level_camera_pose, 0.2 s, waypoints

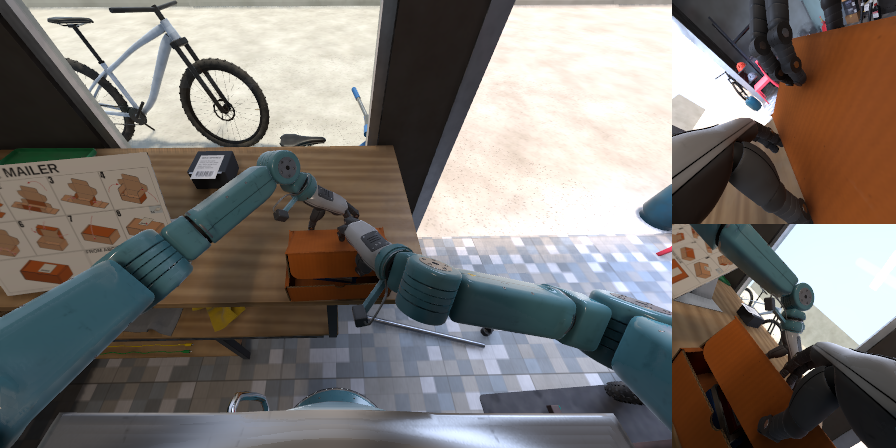R 33 449 278, -15 94 32, -39 -35 85, 59, tips 16 9 124, 21 83 125, 4 83 126. L -10 524 397, 0 100 0, -99 0 -10, 93, tips 14 7 124, 21 -101 125, 4 -101 125. Base. Head 0 52. Camera 595, 0 79 62, 100 0 0
R508612319485594532461465585059t500500500i500500500m500500500 L497631349500600500401500490093t500500500i500500500m500500500 B500500500 E500500

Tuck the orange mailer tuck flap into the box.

R508615319486594530461467586055t498504501 L497631349500600500400500490093i500499500
